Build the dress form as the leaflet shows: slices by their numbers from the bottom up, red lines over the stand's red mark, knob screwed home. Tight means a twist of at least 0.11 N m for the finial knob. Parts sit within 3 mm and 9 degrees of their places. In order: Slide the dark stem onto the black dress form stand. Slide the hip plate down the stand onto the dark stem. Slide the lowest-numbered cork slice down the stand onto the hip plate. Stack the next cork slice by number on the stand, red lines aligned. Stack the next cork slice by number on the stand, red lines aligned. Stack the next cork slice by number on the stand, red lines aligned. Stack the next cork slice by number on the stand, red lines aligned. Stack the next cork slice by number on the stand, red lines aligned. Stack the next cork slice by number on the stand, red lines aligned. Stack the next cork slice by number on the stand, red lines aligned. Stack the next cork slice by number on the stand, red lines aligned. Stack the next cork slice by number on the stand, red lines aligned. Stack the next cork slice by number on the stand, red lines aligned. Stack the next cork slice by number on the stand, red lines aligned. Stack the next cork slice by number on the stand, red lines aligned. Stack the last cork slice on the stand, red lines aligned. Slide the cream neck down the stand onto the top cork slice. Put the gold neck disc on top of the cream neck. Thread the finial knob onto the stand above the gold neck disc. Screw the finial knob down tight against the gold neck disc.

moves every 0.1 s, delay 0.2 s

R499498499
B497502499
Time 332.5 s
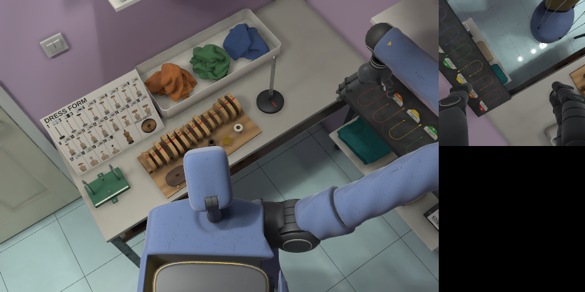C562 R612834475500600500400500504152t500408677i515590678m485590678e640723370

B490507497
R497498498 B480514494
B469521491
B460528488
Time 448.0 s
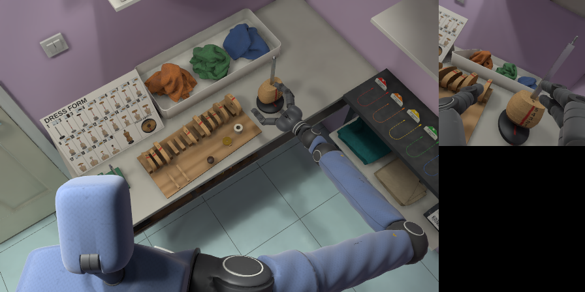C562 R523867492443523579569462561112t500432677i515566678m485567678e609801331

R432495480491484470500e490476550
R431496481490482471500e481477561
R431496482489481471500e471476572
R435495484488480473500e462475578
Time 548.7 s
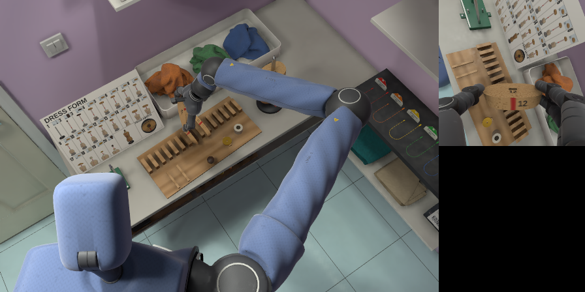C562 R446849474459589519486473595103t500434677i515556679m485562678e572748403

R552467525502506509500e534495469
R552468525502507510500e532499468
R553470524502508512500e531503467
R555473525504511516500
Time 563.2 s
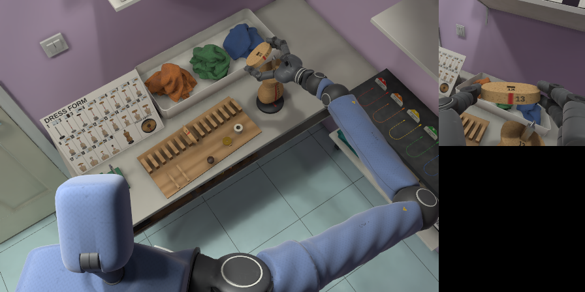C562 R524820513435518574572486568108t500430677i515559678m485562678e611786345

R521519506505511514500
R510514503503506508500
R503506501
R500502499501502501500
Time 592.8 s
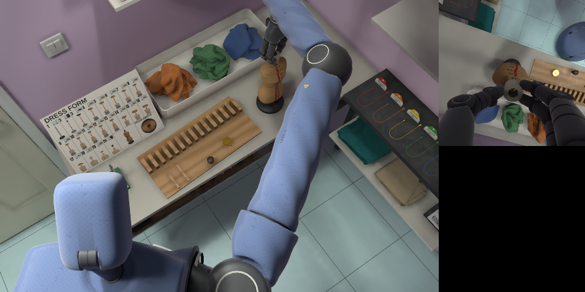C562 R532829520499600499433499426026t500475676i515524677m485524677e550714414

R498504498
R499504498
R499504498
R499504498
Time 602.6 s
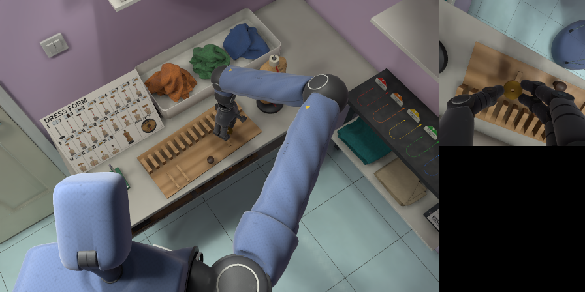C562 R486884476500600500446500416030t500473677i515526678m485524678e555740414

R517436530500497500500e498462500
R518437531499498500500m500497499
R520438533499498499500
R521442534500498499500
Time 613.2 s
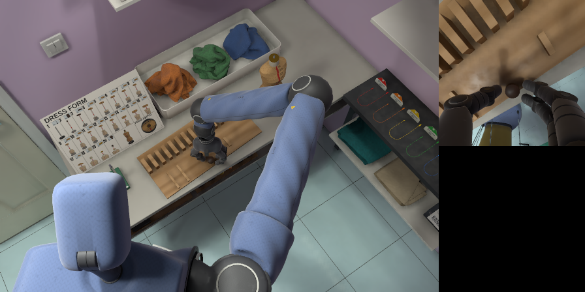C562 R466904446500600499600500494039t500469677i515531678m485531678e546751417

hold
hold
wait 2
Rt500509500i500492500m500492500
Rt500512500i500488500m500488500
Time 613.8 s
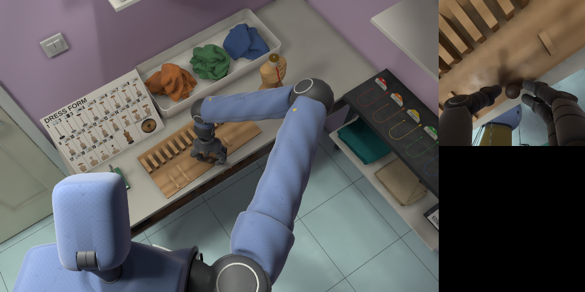C562 R466904446500600500600500494039t500469677i515531678m485531678e547752416

Rt500512500i500488500m500488500
Rt500502500i500499500m500498500
Rt500506497i500497498m500497498
Rt500511495i500493497m500493497
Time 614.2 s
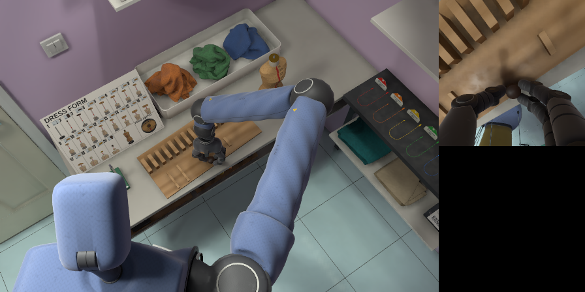C562 R466904446500600500600500494021t500478677i515522679m485521679e547752416

Rt500513494i500490496m500490496
Rt500511496
Rt500512496i500490497m500490497
hold
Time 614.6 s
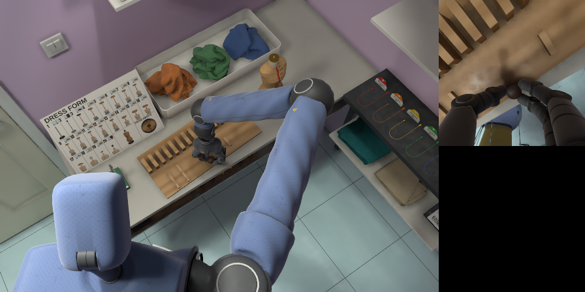C562 R466904446500600500600500494019t500480676i515521677m485521677e547752416

hold
R499496499
R499492499
R499483500500499500500
R501473501
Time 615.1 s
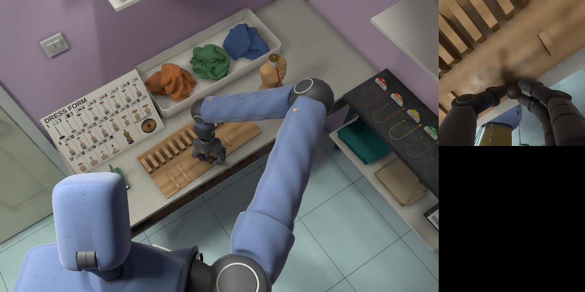C562 R466903446500600500600500494019t500480676i515521678m485521678e547751416

R505461506500497500500
R511454510500494500500
R519449518500492500500
R525450524500491500500e516461492
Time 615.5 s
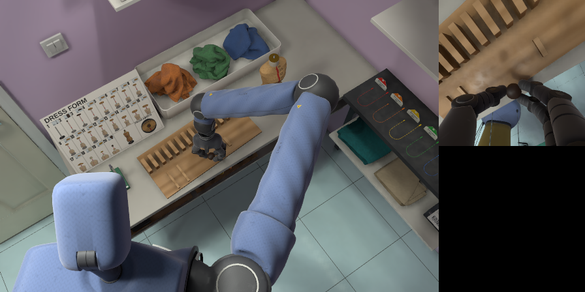C562 R467894447500600500600500496019t500480676i515521678m485521678e550745416

R531452529499493500500e515461491
R534454531499495499500
R537456533
R536458533500498500500
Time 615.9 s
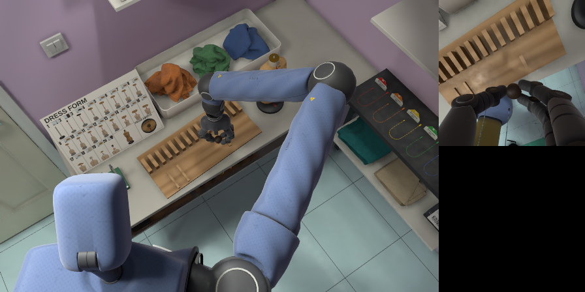C562 R477874457499600500600501508019t500480676i515521678m485521678e557728413

R537458534
R538458534500499499500
R537458533500499499500
R536458533
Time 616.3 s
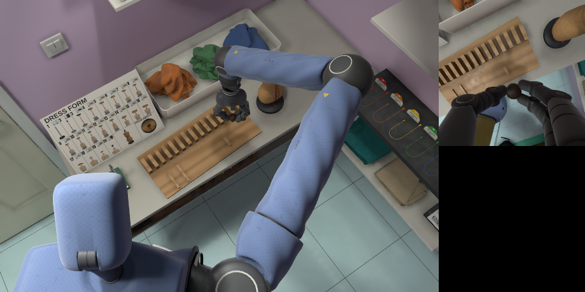C562 R492856471499600500599501511019t500480676i515521678m485521678e563716408

R537457533500499499500
R537458534500498499500
R537460534
R538462535500499500500e488485504
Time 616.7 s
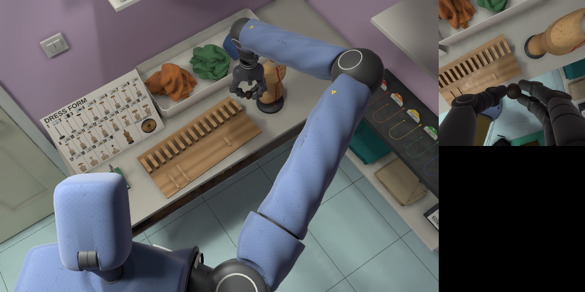C562 R510837488500600500599500513019t500480676i515521677m485521678e565705404

R538468535500498499500
R537473535501498499500
R530485528501498499500
R522493521500497499500
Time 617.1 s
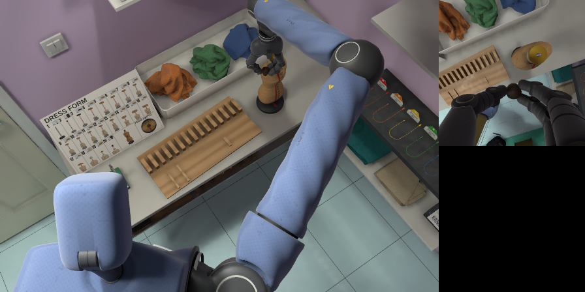C562 R526823503499600500599501516019t500480676i515521677m485521678e560699405

R512500511
R503502505501498499500
R500501500
hold
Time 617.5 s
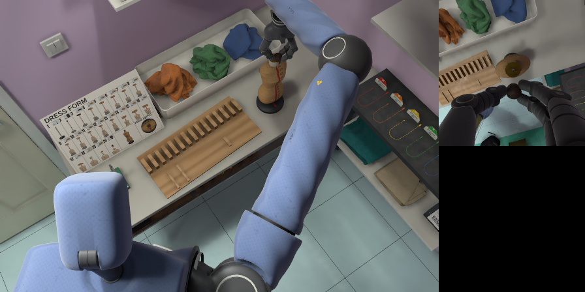C562 R534821512499600499598501518019t500480676i515521677m485521678e556700408

hold
hold
R498499499
hold
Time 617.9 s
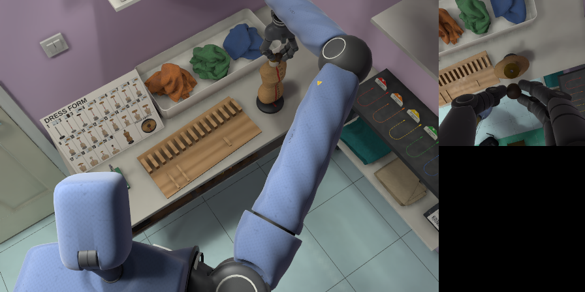C562 R534822512500600500598500519019t500480676i515521677m485521678e557700408

hold
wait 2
R498498498
hold
hold
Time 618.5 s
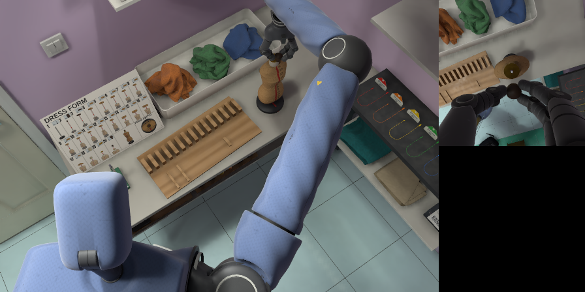C562 R534822512500600500598500519019t500480676i515521677m485521678e557700408

hold
R497498502500500499500
R496499506501500498500
R493499510502500497500
R493499513502500496500
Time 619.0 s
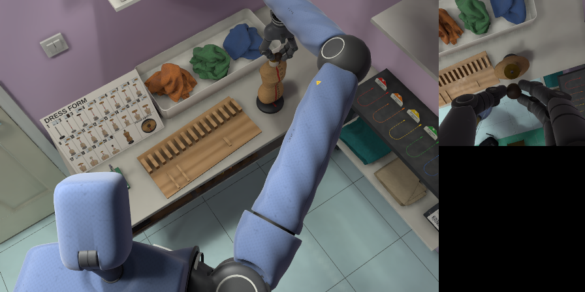C562 R533822513501600501598499519019t500480676i515521677m485521678e555700409

R492499513502500496500
R493501511502500496500
R496502506
R498501501
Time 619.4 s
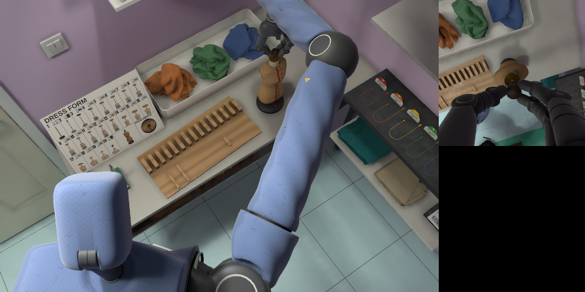C562 R531822519506600503598494519019t500480676i515521677m485521678e549701412

R500500498
R499499498
hold
hold
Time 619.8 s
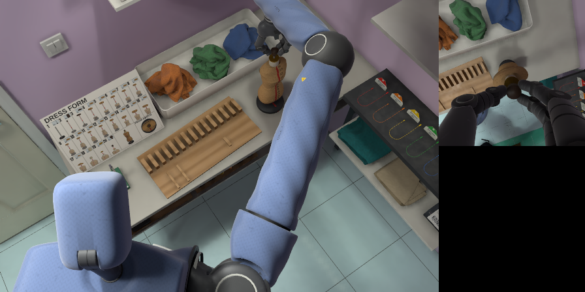C562 R531823519507600504598493519019t500480676i515521677m485521678e548702412

hold
hold
R499500499
R499501499
R499503498
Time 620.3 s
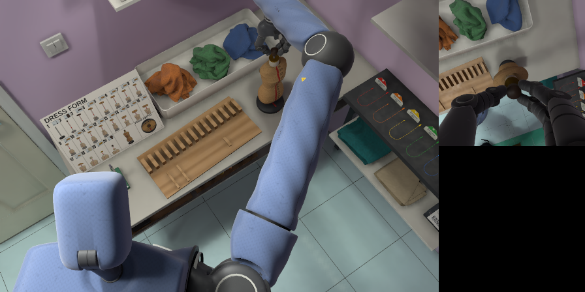C562 R531823519507600504598493519019t500480676i515521677m485521678e548702412

R498504498
R498504499
R498503499
R498502499
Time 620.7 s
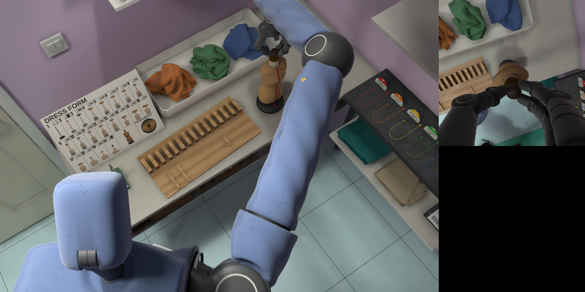C562 R531825519507600504598493519019t500480676i515521677m485521678e548703413

R499498498
hold
hold
hold
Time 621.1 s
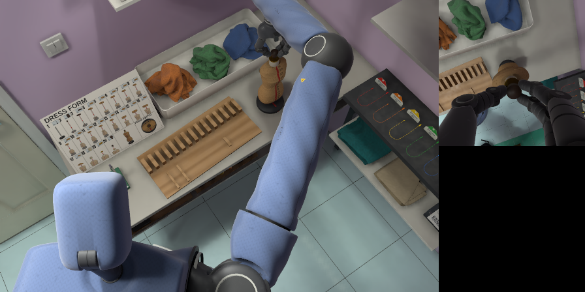C562 R531826519507600504598493519019t500480676i515521678m485521678e548703413

hold
R498498499
hold
R499498499499500502500
R499498499498500504500
R500498500498500505500
R500498500498500504500
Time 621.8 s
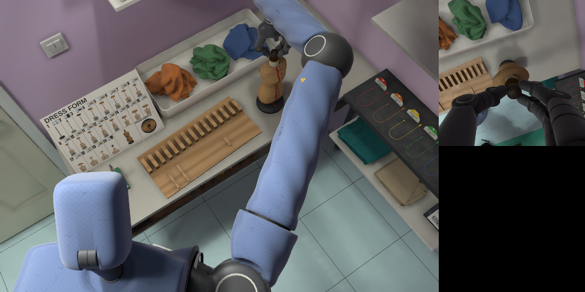C562 R531826519506600503598494519019t500480676i515521678m485521678e548704413

hold
hold
R498498499500500501500
hold
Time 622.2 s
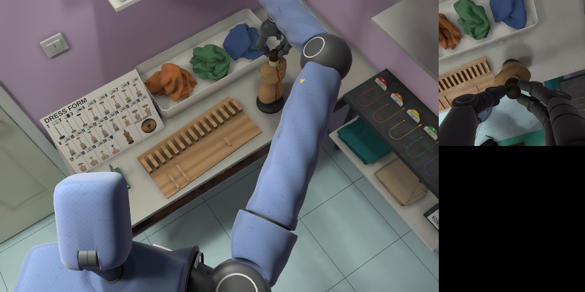C562 R531826520500600500598499519019t500479676i515521677m485521677e548705414

hold
R499499499500506500500
R499499499500513500500
R499499499500522500500
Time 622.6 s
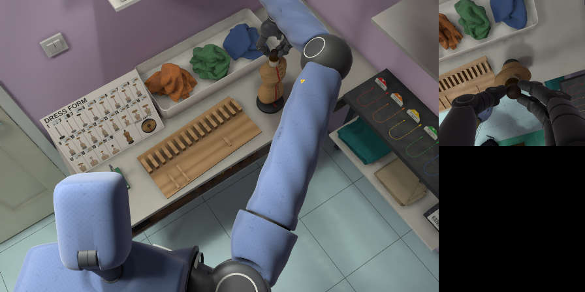C562 R531826520500600500598500519019t500479676i515521677m485521677e548705413

R499499500500531500500t500511496i500492498
R499499500500542500500
R499499500500551500500i500493498m500492498
R498500499501555501500
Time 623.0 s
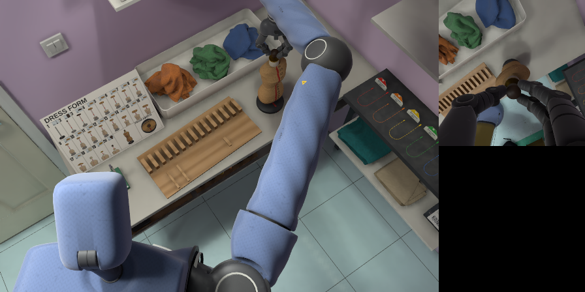C562 R531826520500600500598500483019t500479677i515521677m485521677e549710414

R499500499501556500500
R499500498500555500500
R498499498500554500500
R498500498500553500500
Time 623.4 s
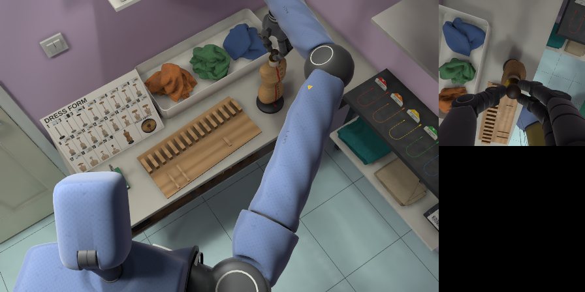C562 R532826520500600501565500424019t500479677i515520677m485520678e551715414

R498500498500553500500
R498500498501553500500
R498500497501553500500
R498500497500552500500
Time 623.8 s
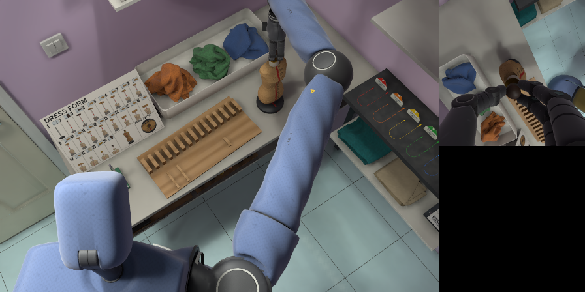C562 R532826521500600500494500400019t500479677i515520677m485520678e552721414

R497500497500551500500e495511503
R497500497500550500500
R497500497500549500500e494504503
R497500498500548500500
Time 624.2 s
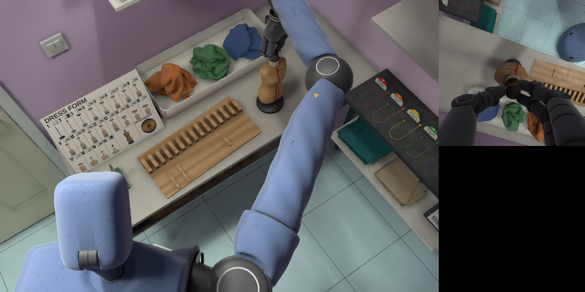C562 R532826520500600500427500432019t500478677i515520677m485520678e553726414

R497500498501548500500e495504503
R497500498501548500500e495504503
R497500498500548500500e494502503
R496500498500549500500e492502504
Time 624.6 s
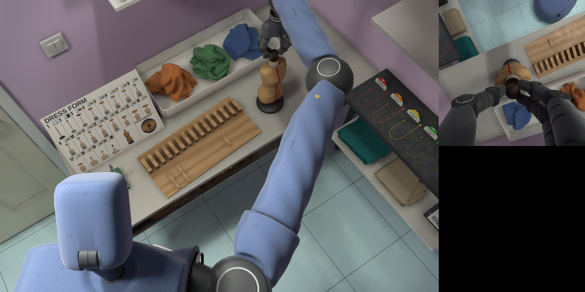C562 R533826520500600500400500495019t500478677i515520677m485520678e554727414

R496500498500549500500e494504503
R496500498500548500500e493506504
R496500498500548500500e493505504
R496500499500548500500e494503503
